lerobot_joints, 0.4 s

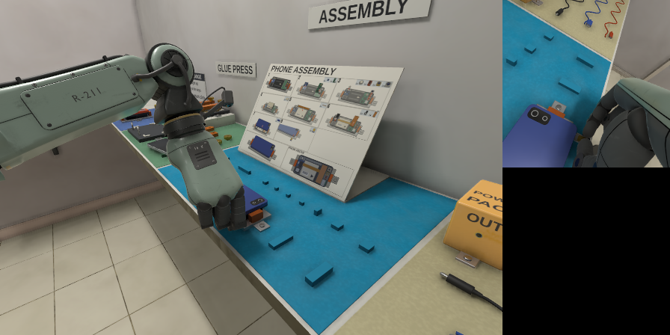R joints -30 -3 103 -26 -103 105, 445 110 22, 5 21 -98, 19 -96 -20, 0, tips 23 44 130, 25 67 131, 8 54 76, -13 52 67. Torso joints 782. Camera 374 -263 301, 29 86 -43, 94 -34 -4
{"j1.pos": -29.5, "j2.pos": -3.2, "j3.pos": 103.4, "j4.pos": -26.3, "j5.pos": -103.1, "j6.pos": 105.3, "grip.pos": 0, "thumb_x.pos": 23.4, "thumb_y.pos": 43.8, "thumb_z.pos": 129.8, "index_x.pos": 25.1, "index_y.pos": 67.1, "index_z.pos": 130.8, "middle_x.pos": 8.1, "middle_y.pos": 54.4, "middle_z.pos": 76.0, "ring_x.pos": -13.4, "ring_y.pos": 52.2, "ring_z.pos": 67.0, "t1.pos": 781.7}

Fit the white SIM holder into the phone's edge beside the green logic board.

{"j1.pos": -29.4, "j2.pos": -2.8, "j3.pos": 103.1, "j4.pos": -26.3, "j5.pos": -103.1, "j6.pos": 105.1, "grip.pos": 0, "thumb_x.pos": 24.3, "thumb_y.pos": 50.7, "thumb_z.pos": 126.0, "index_x.pos": 26.0, "index_y.pos": 62.3, "index_z.pos": 128.5, "middle_x.pos": 8.1, "middle_y.pos": 53.6, "middle_z.pos": 76.7, "ring_x.pos": -13.4, "ring_y.pos": 52.3, "ring_z.pos": 66.9, "t1.pos": 781.7}
